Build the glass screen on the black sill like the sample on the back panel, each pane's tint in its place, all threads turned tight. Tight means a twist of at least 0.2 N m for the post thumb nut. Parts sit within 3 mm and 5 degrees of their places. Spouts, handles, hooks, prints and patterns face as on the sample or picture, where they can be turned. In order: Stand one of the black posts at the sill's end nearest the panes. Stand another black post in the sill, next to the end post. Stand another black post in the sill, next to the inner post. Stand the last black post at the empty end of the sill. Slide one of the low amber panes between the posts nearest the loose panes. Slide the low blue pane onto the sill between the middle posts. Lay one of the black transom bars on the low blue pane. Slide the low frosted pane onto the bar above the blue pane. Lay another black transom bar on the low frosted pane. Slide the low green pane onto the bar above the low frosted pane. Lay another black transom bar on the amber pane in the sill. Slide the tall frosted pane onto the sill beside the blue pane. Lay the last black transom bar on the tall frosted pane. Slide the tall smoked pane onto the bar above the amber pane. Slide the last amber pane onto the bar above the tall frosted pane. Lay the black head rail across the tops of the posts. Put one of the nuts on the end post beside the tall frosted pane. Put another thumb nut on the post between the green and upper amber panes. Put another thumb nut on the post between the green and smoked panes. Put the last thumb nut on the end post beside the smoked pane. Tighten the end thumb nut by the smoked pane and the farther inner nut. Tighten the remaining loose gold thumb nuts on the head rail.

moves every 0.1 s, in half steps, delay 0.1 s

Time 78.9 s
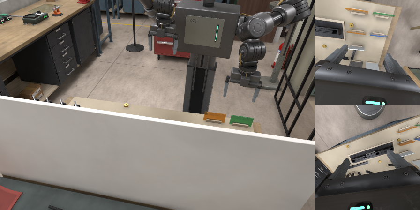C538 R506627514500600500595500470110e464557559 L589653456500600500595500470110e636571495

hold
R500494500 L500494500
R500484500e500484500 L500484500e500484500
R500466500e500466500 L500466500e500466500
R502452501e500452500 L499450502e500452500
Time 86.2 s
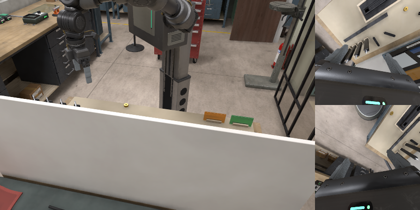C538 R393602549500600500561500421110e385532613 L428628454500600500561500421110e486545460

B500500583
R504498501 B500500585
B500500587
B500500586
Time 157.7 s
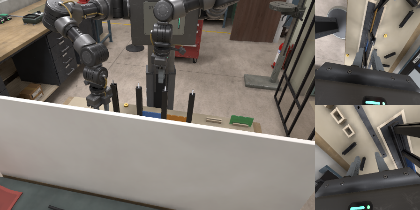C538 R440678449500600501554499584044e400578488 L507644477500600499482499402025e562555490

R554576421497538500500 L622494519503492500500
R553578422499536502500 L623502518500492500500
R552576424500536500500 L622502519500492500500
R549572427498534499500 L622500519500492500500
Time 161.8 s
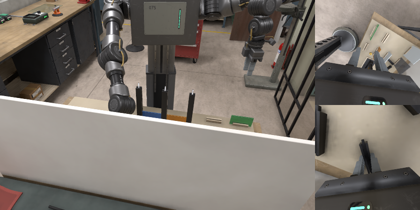C538 R458715423500600500584500554019e451619481 L606642493500600500504500400040e650559532

R510436520500494500500
R522414537500484500500
R532400550500476500500e416396490
R537398560500474500500e435404495
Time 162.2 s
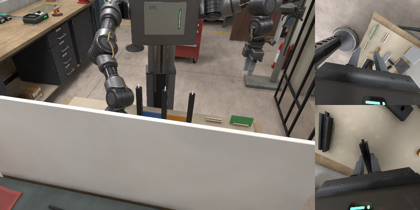C538 R460705426500600500582500557019e440608478 L606642492500600500504500400040e650559532

R540400566500474500500e452410500 Le498500499
R541404568503472500500
R540406566503472500500
R542406566503472500500
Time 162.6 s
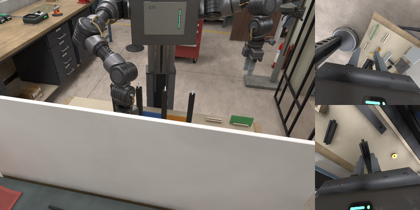C538 R468686437500600499571501571019e429590477 L606642493500600500504500400040e650559532

R540404566503472500500
R541404568502472501500e499424512
R541404568502472501500e509414515
R543406569502472501500e515408519
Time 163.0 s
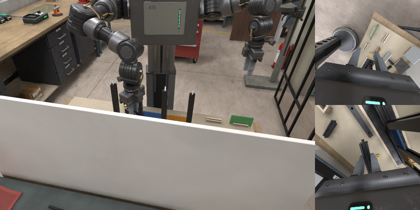C538 R475668449500600499556501583019e427577479 L606642493500600500504500400040e650559532

R546408571503470500500e518414522
R548416575503470500500
R548428578503468500500
R547446577502468501500
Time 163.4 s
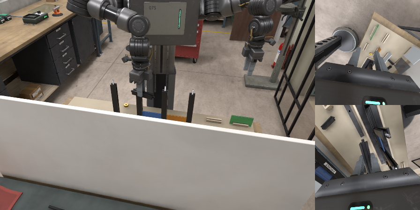C538 R484651462500600499539501592019e429561483 L606642493500600500504500400040e650559532

R540466566502472501500
R530484549502480501500
R518494526
R505500509501496498500
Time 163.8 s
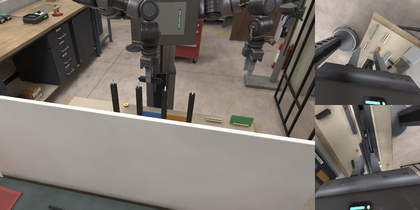C538 R492643475500600499522501598019e434554485 L606642493500600500504500400040e650559532

hold
hold
hold
R500506500500500497500
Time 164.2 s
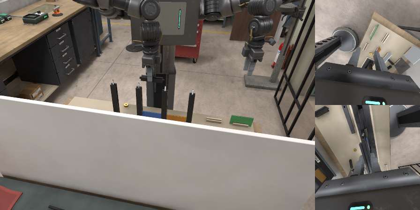C538 R492643476500600500520500598019e434554485 L606642493500600500504500400040e650559532

R502510501499500494500
R500516500499500494500
R500518500499500492500
R498524499499500489500
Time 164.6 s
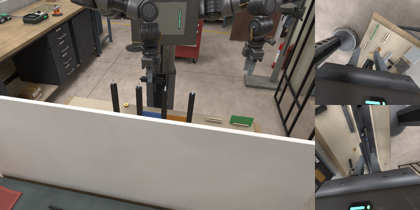C538 R493645476503600499520500598019e433556484 L606642493500600500504500400040e650559532

R500530500497500488500
R499532502497500488500e477526494
R500530503
R500524500
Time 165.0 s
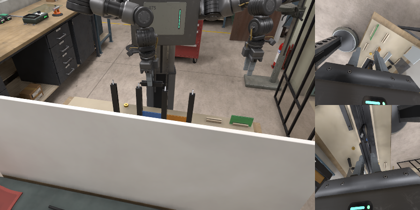C538 R492650476510599498520500598019e428561483 L606642493500600500504500400040e650559532

R500520500
R499514502
R496510502
R496508502
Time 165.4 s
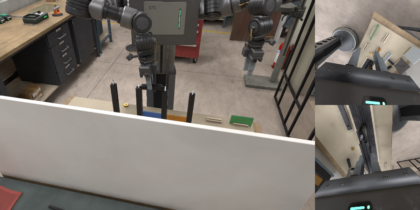C538 R492654476511599498520500598019e427564482 L606642493500600500504500400040e650559532

R497508500500500503500
R500508500501500508500
R503510500502500514500
R503512500503500515500
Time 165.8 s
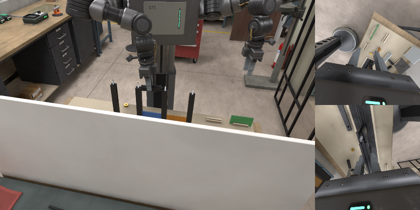C538 R492656476510600498520500598019e428565482 L606642493500600500504500400040e650559532

R503510500503500515500
R500506500
hold
hold
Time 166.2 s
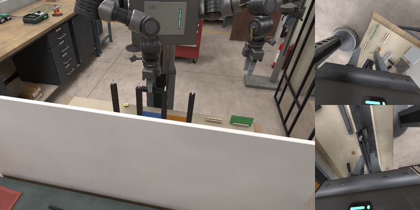C538 R492658476500600500520500598019e436565481 L606642493500600500504500400040e650559532

R499500502500500500500
hold
hold
R501518498
